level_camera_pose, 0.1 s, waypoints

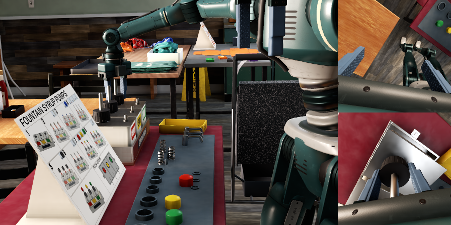R -196 357 1793, 0 100 0, 76 0 65, 51. L 141 89 843, 0 100 0, -26 0 96, 110. Base. Camera 499, -1 23 97, 100 3 0
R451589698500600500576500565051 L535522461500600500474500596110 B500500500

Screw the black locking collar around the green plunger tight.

R451589698500600500597500524047
